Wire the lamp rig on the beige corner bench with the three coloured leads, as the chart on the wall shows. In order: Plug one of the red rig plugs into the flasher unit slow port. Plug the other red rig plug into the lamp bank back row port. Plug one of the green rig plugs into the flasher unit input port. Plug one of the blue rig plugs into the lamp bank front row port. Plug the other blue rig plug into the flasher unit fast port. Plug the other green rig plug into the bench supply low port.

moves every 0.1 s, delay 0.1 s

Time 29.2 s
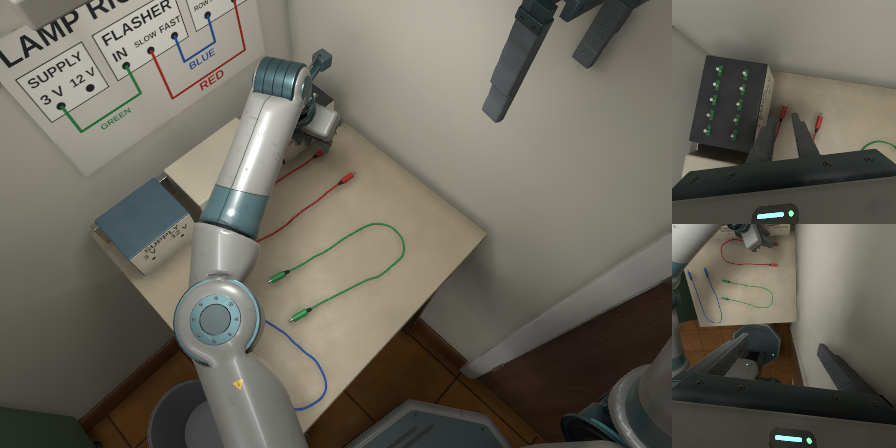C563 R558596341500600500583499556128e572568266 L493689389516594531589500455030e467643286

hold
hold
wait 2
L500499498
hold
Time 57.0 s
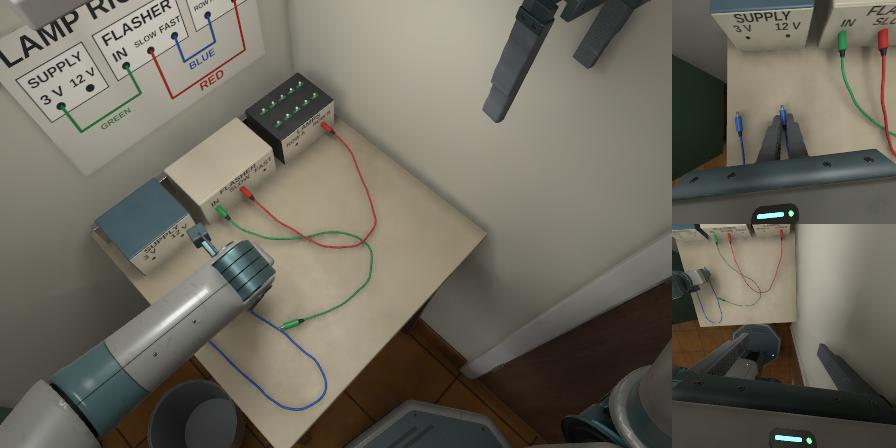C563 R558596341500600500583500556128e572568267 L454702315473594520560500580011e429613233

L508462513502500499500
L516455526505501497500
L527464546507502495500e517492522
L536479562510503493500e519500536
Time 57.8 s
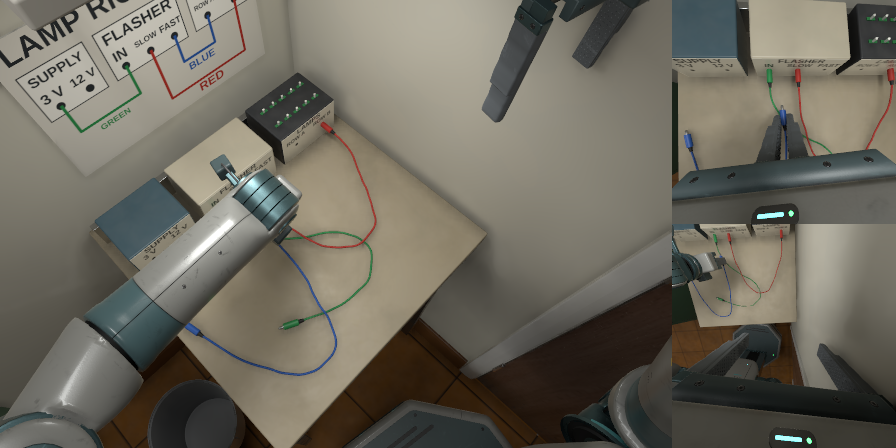C563 R558596341501600500583499556128e572568266 L471687344485593534563482576011e439610246

L544497576513504491500e523523546
L543498575513504491500e524526545
L535504571511504492500e523530543
L525511563509503493500e519533538
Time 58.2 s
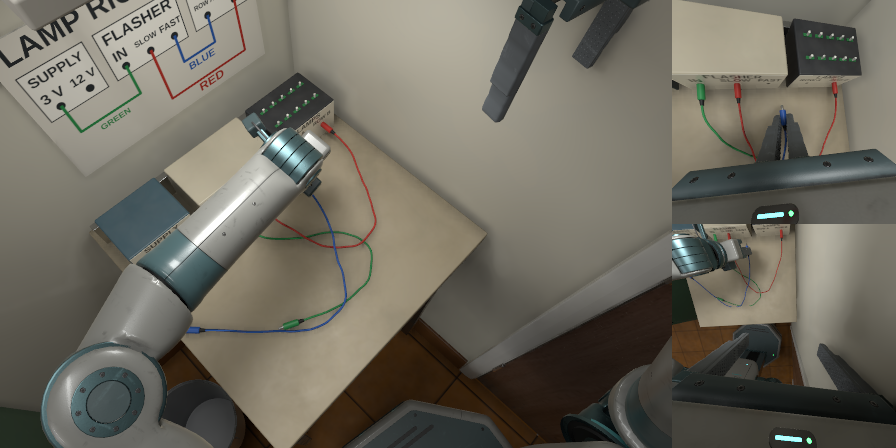C563 R558596341501600500583499556127e572568266 L486687369497589546563466569011e447617261

L511519546507502495500e512531529
L500522529
L496516514
L496508505
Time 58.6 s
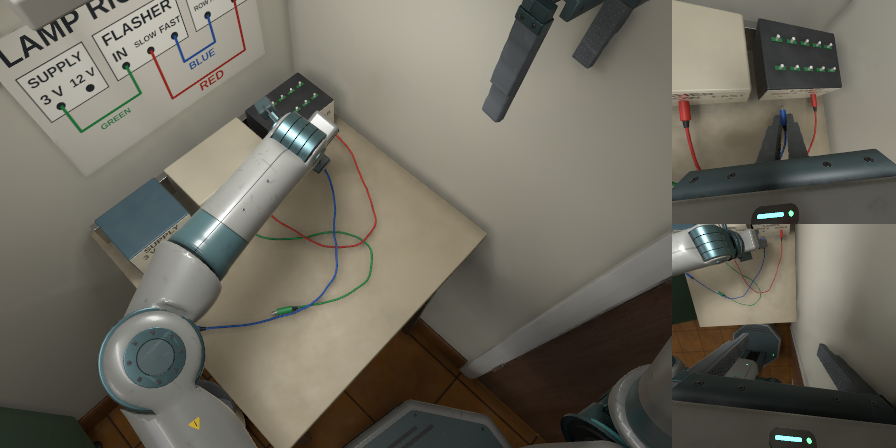C563 R558596341501600500583499556128e572568266 L490693384503586552563458565011e453627272

hold
hold
hold
L499498501499501499500
L498496504498501498500
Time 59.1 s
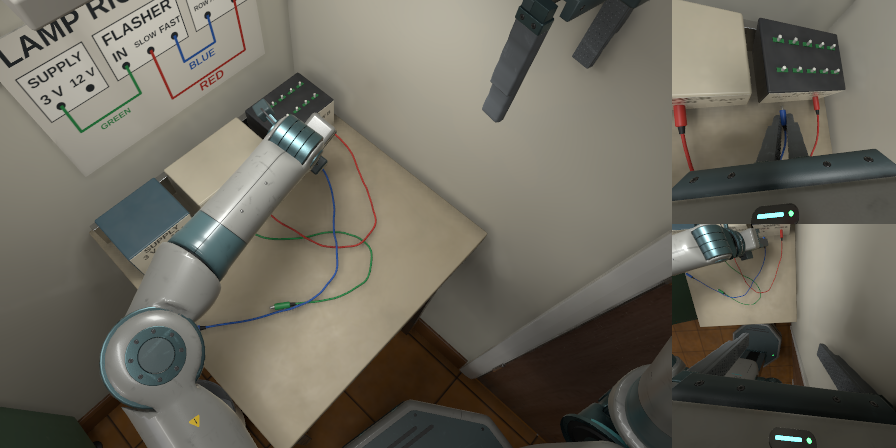C563 R558596341500600500583500556127e572568266 L489694385504585552563458565011e452629273

L497496505
L496498505
L495499505
L493499506
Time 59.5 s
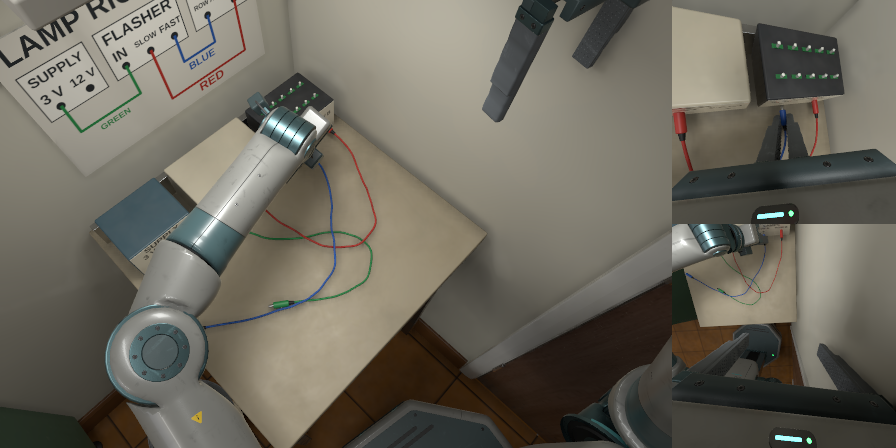C563 R558596341500600500583500556127e572568266 L488693387506586550563458565011e453630274

L493499507
L491499508
L491499509
L490499509
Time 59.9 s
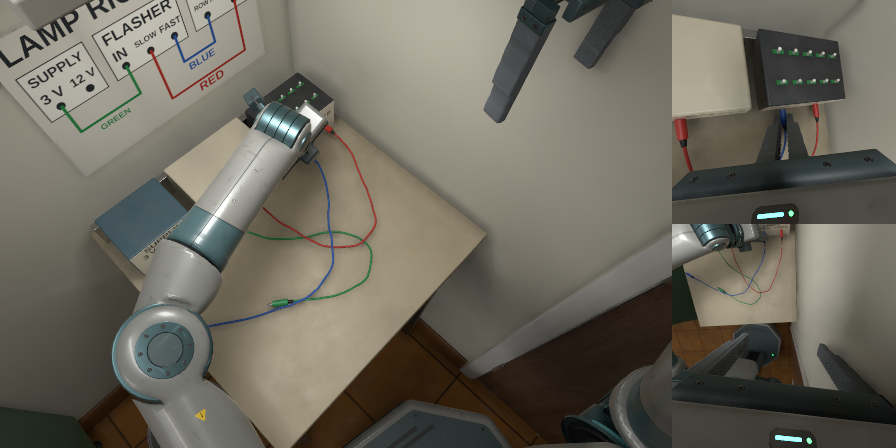C563 R559596340500600500583500556128e572568266 L487693388506587549563458566011e453632275

L492499508
hold
L496499503
L499499501
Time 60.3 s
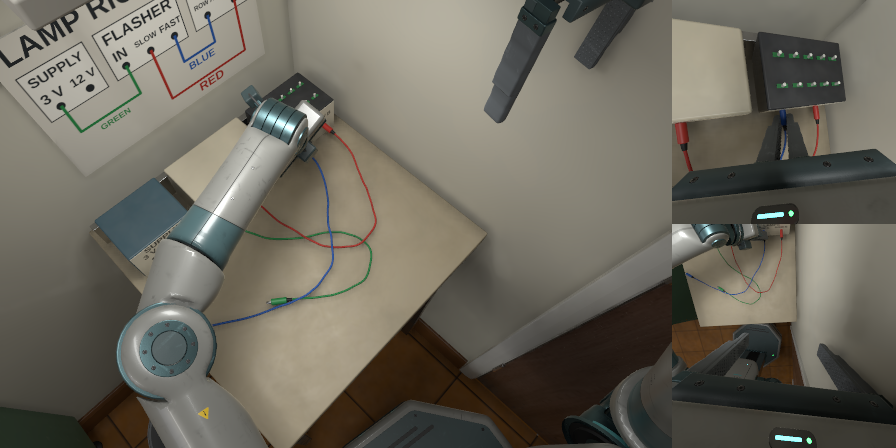C563 R559596340500600500583500556128e572568267 L486693389507587549563458566011e454633276

L501499499
L502499498
hold
hold
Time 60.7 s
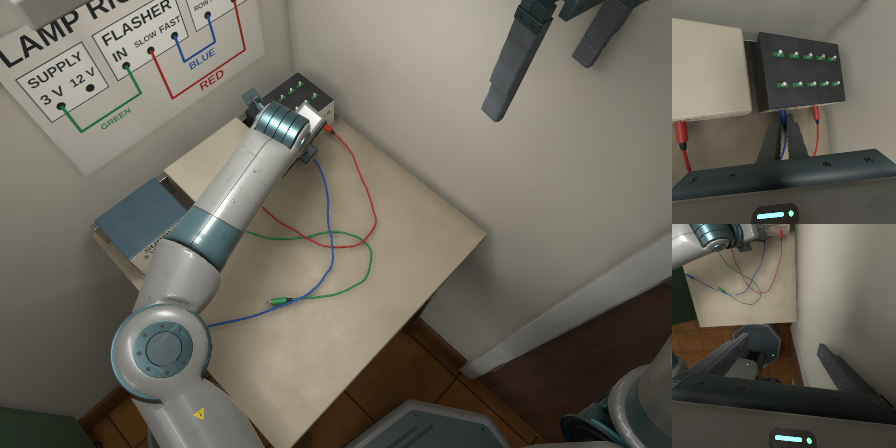C563 R558596341501600500583499556127e572568267 L486693389505586551563458565011e453633275

hold
hold
L501499499500501500519
hold
hold
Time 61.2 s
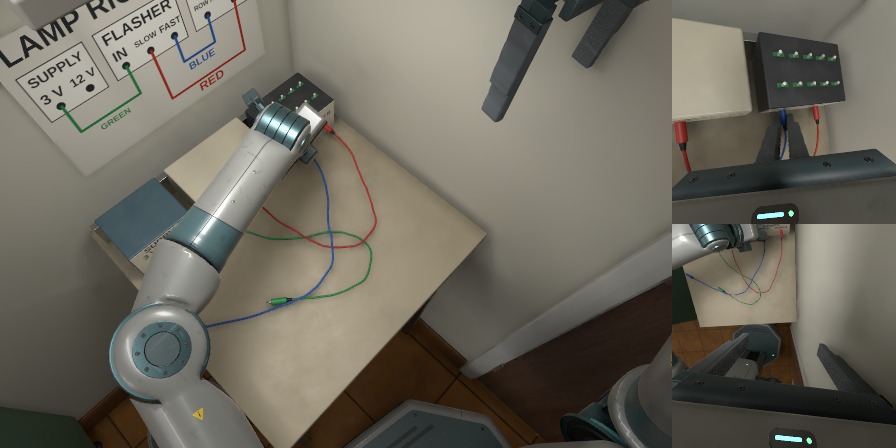C563 R558596341501600500583499556128e572568266 L486694389506586551563458565027e453632275

hold
L501497498
L500490494500499500500
L499480487e497486492
L496469476500497501500e493475482
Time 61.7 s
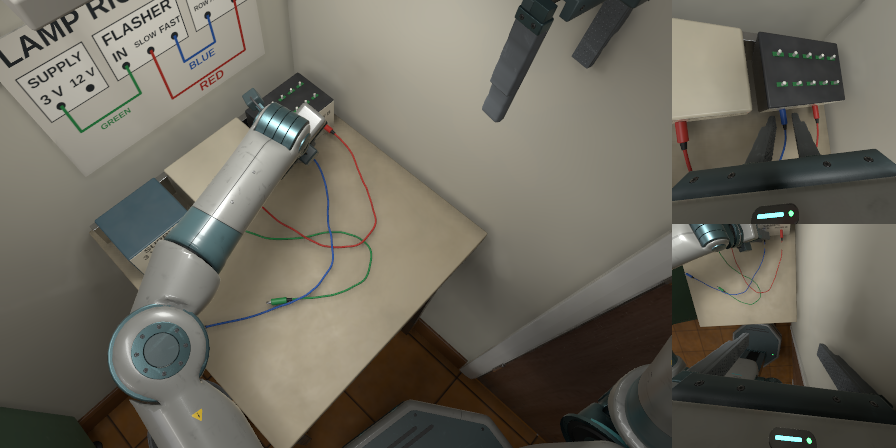C563 R558596341501600500583500556127e572568266 L486693388506586551563458565030e453632274

L491462464499495502500e489468474
L483469450496490503500e486464467
L476481439494484505500
L469495431492479506500
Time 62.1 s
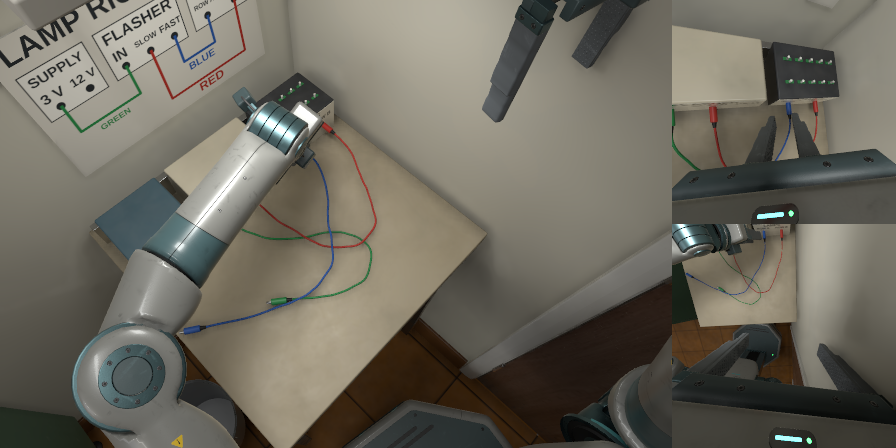C563 R558596341500600500583500556127e572568266 L483682378501586550560459569030e449622266

L466503427490476506500e490470464
L463508425489474506500e492474467
L464509424488474505500e494477469
L464509424488474504500e493481470
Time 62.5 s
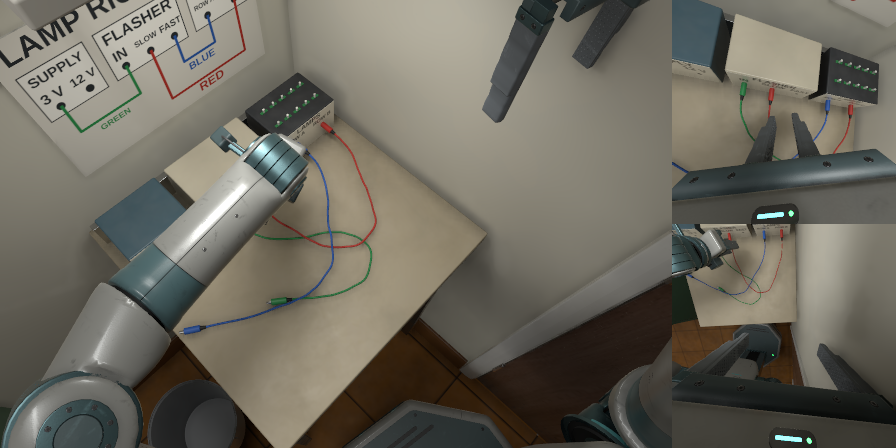C563 R558596341501600500583500556128e572568266 L471682355484590540542470585030e444610253

L465509423488474504500e493484471
L465509423487473503500e492487472
L466509423487473502500e491490473
L468508425487474501500e489494473
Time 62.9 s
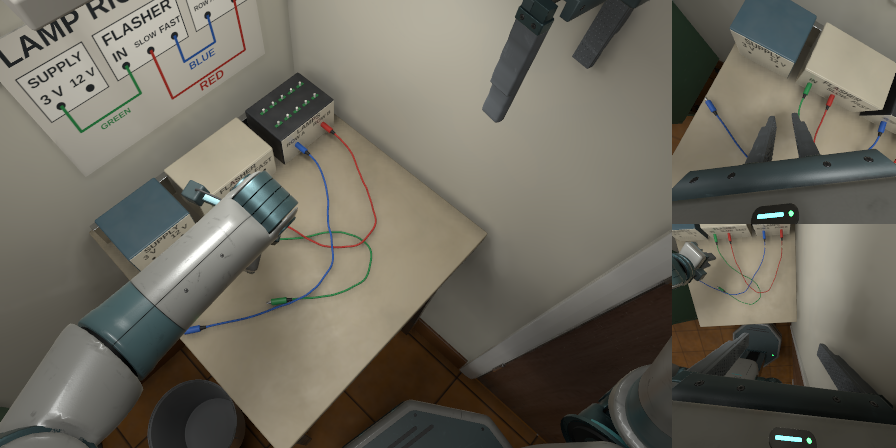C563 R558596341500600500583500556128e572568266 L459685330470593521516483597030e441604241

L470508428488476500500e488497473
L476506440490480500500
L482504455492485500500
L490502474495491500500
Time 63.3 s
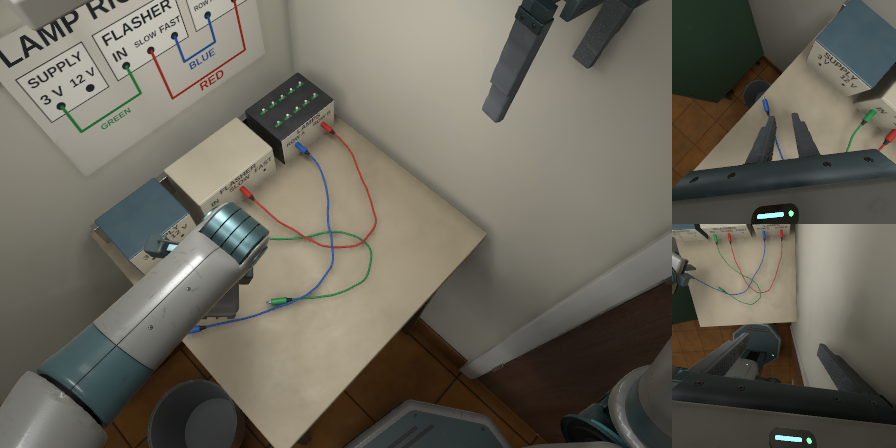C563 R558596341500600500583500556128e572568267 L447688306466594500488495599030e437602231

L496501487497495500500
hold
hold
hold
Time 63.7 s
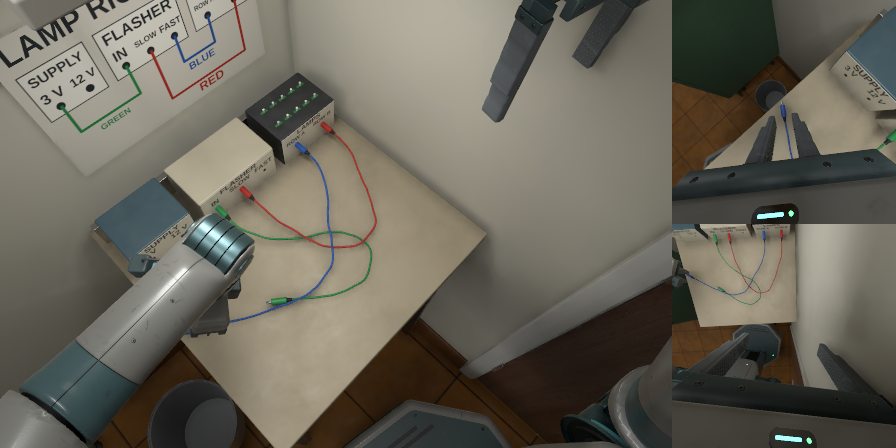C563 R558596341500600500583500556128e572568267 L444689299467594494480500598030e435602229

L498506499
L494515499499499500500
L491526498499498500500
L491531498e486521508
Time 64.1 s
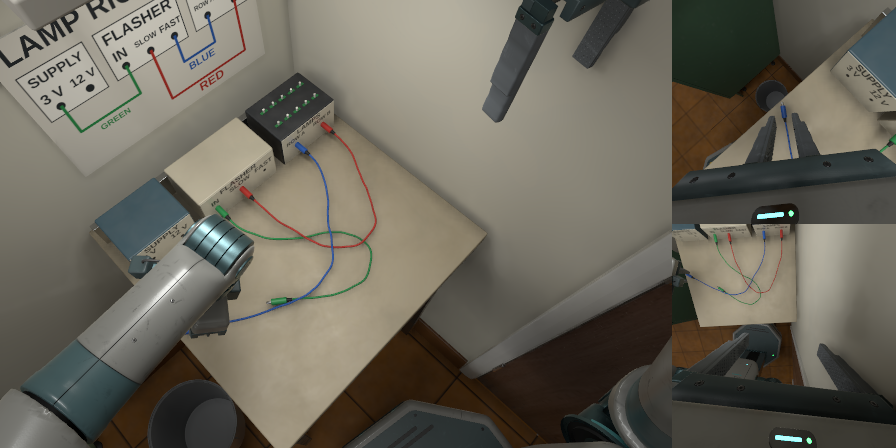C563 R558596341500600500583499556128e572568267 L444691299466594493479500598030e435603229

L493530498e483526507
L497524498e485523505
L499514499
L501506500501500500470
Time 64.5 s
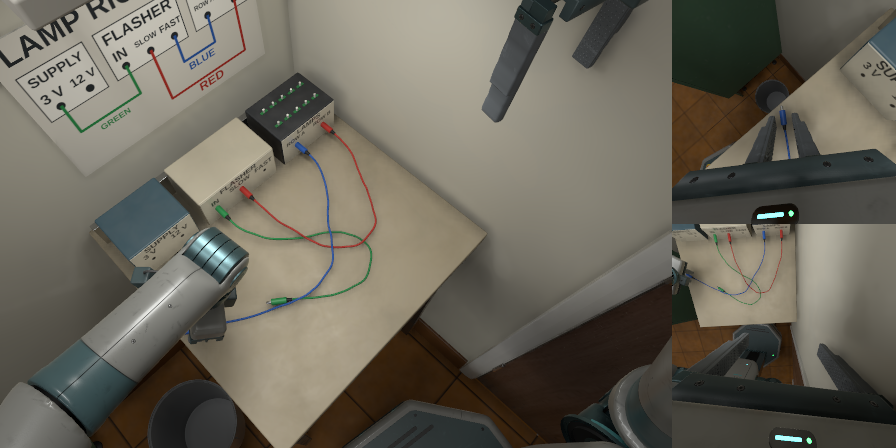C563 R558596341501600500583499556128e572568266 L441701299467594491478501598030e430610231

hold
hold
L501502498499500500500
L501500498
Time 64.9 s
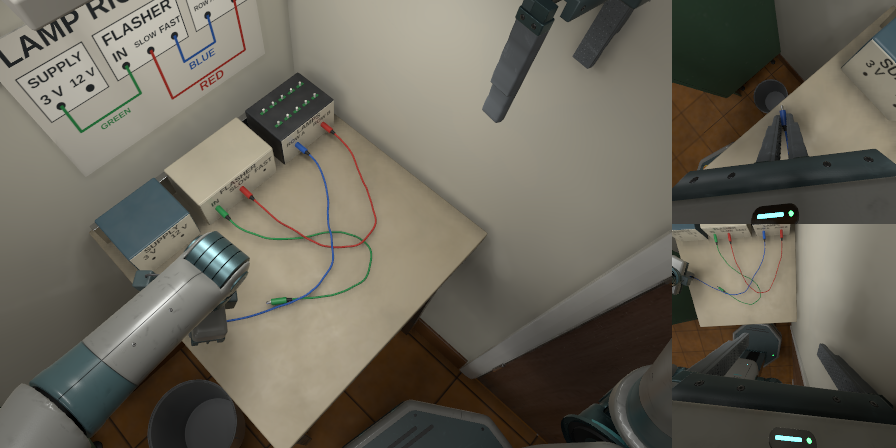C563 R558596341500600500583500556128e572568266 L441702299466594493478500598010e429611231

L501490498
L502476499
L503456504500501500500
L506441510500504500500
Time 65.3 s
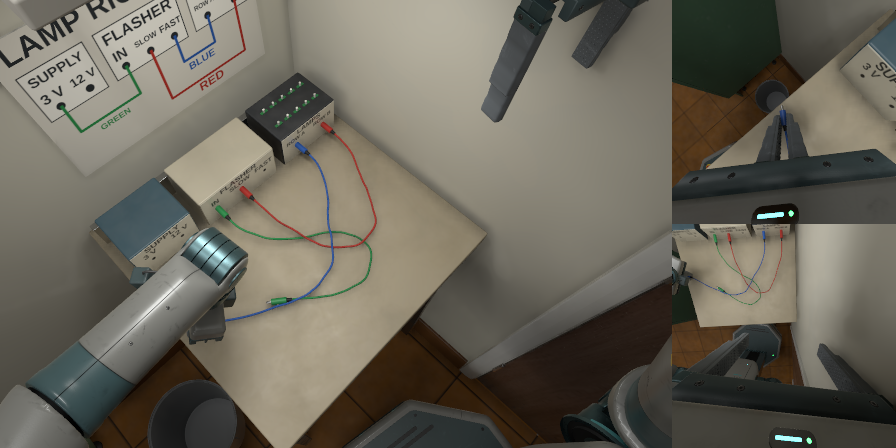C563 R558596341501600500583499556128e572568266 L441698299467594492478501598010e430610231

L514438524500510500500e521477507
L522443540500517500500e526480521
L530455556500523501500e530487535
L535467566500528501500e530496543
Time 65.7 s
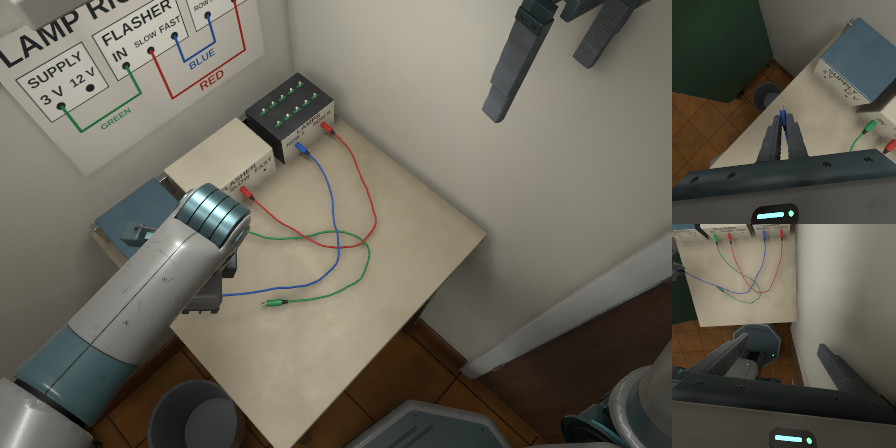C563 R558596340501600500583499556128e572568266 L446678308466594496491501600010e435603231

L538482571500531500500e529504549
L539494574501532500500e527511551
L539508574501532500500e524519552
L539520573501531500500e523525551
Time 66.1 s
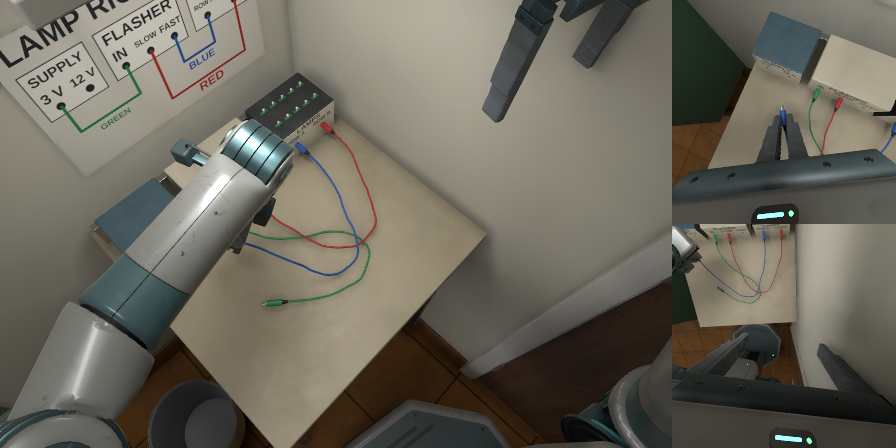C563 R558596341500600500583499556128e572568266 L459672332467594507526502597010e446603247

L539528571501531500500e523530550
L537532569501530500500e523534548
L530535563502526500500e519536543
L520537554502521500500e515537537
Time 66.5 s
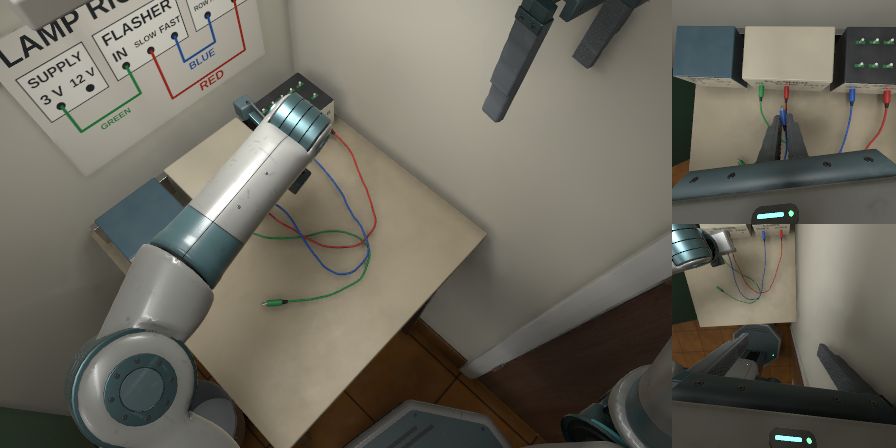C563 R558596341501600500583499556128e572568266 L472681355472594518558502582010e455611264

L506535539502514500500e508531526
L497530525e502526517
L494519512
hold
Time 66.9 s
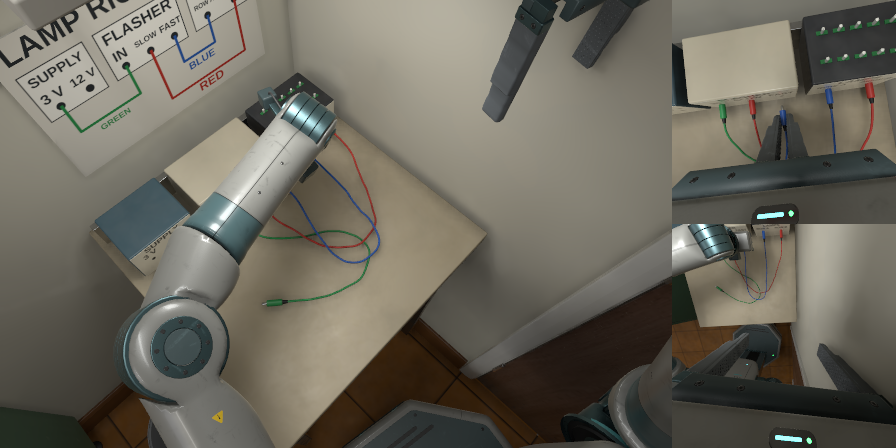C563 R558596341501600500583499556127e572568266 L475693368476594523570501572010e460622274

L499502501
hold
hold
hold
L498498501499500499500
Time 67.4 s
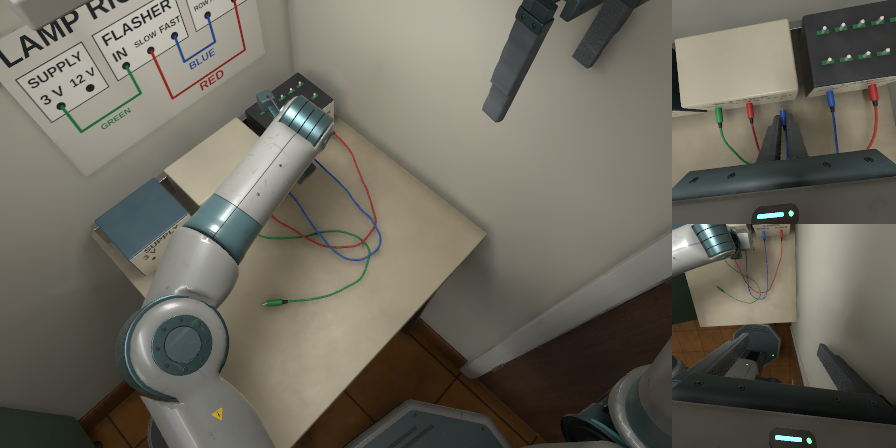C563 R558596341500600500583500556127e572568266 L474694369475594524570500571010e459624275

L497497503
L495497505499500499500
L494498506
L493499506
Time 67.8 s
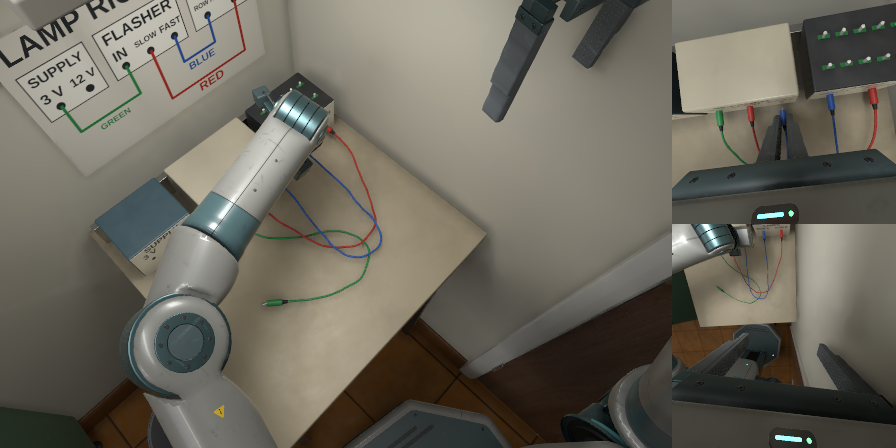C563 R558596341500600500583499556127e572568266 L473694370477595522570501571010e460625275

L493499506
L492499507
L491499508
L490499509
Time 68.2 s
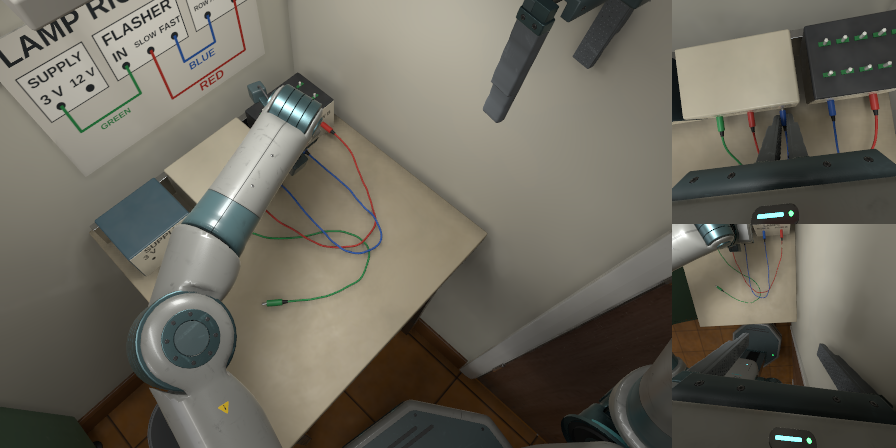C563 R559596340500600500583500556128e572568266 L471694372477595521570501571010e460626277

L490499509
L492499507
L493499506
L496499503
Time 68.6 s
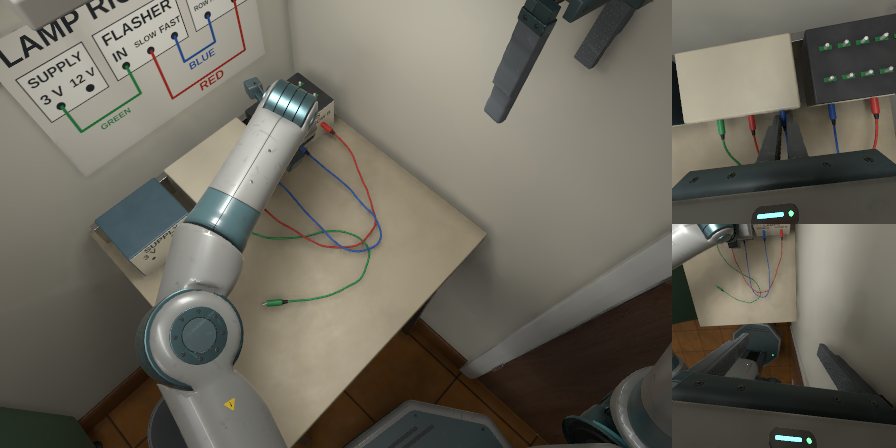C563 R559596340500600500583500556128e572568266 L470693373478595520570501571010e462628278

L499499500
L501499499
L502499498
hold
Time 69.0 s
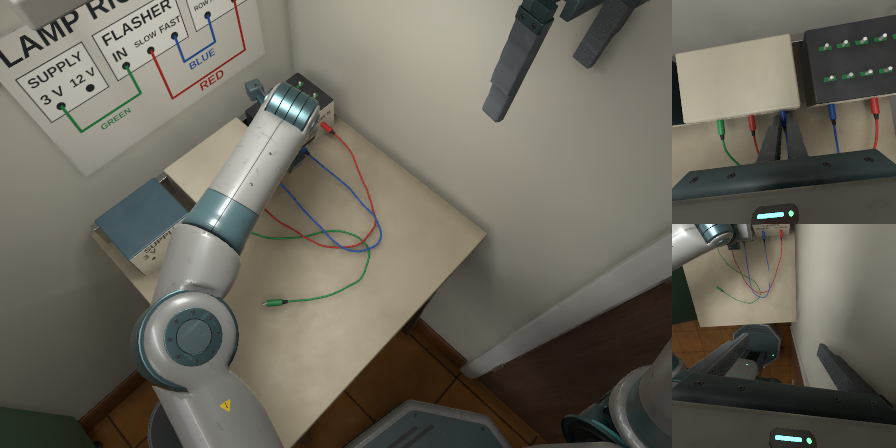C563 R558596341501600500583499556127e572568267 L470694373477595522570501571010e461627277

hold
hold
hold
L501499499500500500519
hold
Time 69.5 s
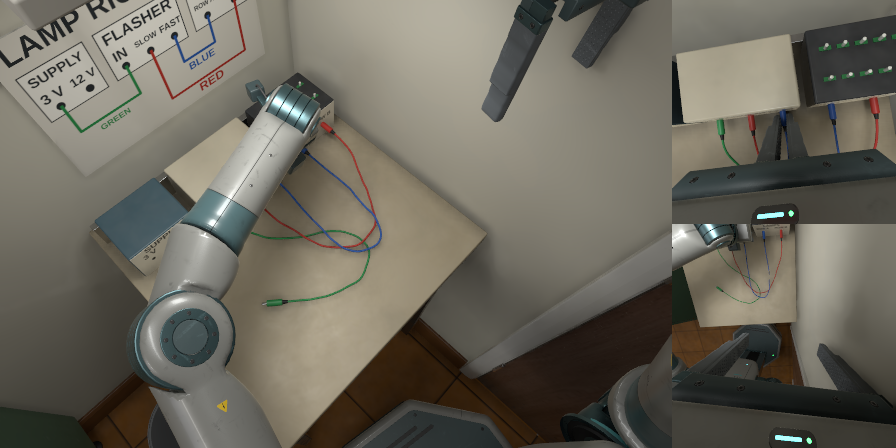C563 R558596341501600500583499556127e572568266 L470694373476595523570500571010e460627277

L501499499
hold
L501497499
L503490497
L505479494e504489497
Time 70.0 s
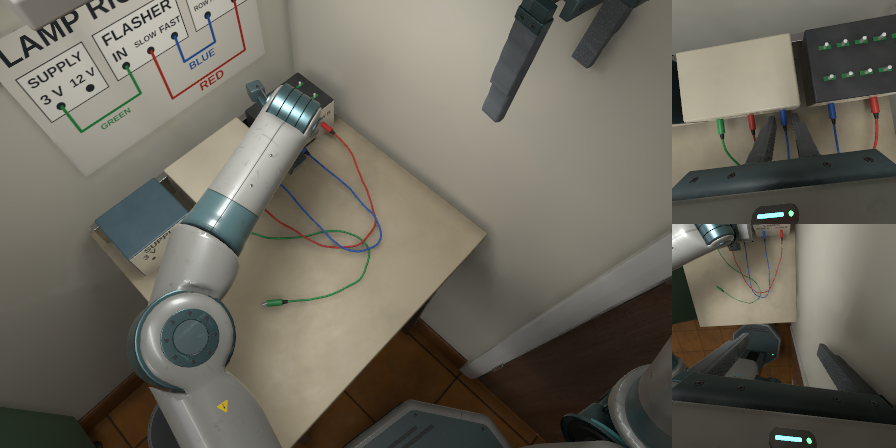C563 R558596341501600500583499556127e572568266 L470693373476595522570501571029e460627277

L509466486500498500500e505479492
L512459475500494500500e503471486
L514468458500486500500e496468478
L514483442500478500500e490469472
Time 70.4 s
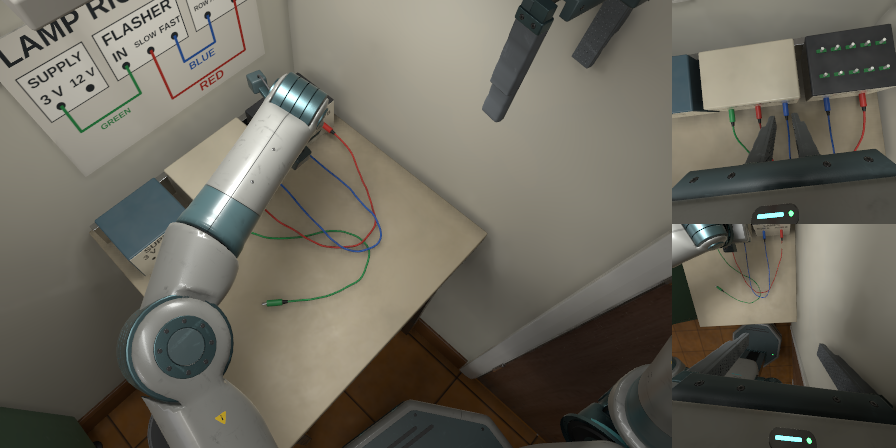C563 R558596341501600500583500556127e572568266 L473683368476595522567500574029e461620274

L512499430500472500500e486472469
L510508425500468500500e486476470
L509513423500467500500e488478472
L509515422499467500500e491480474
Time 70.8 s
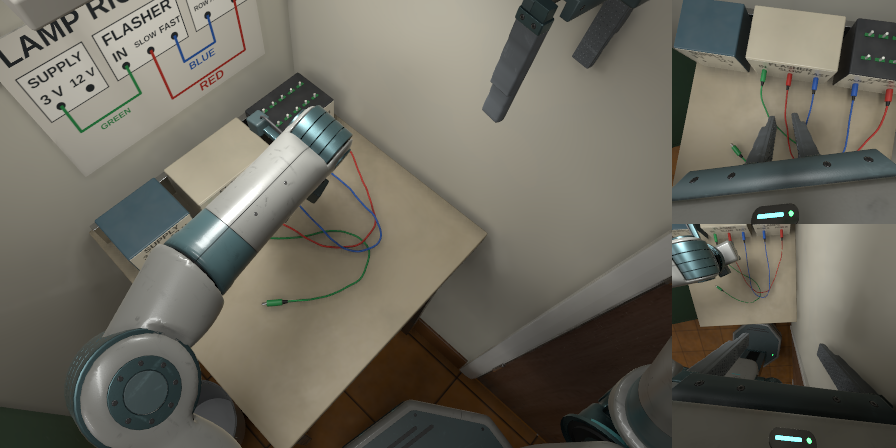C563 R558596341501600500583500556127e572568266 L477682345470594514540499591029e457609263

L510515424499468500500
L510514428499469500500
L509512440499474500500
L507509455499480500500
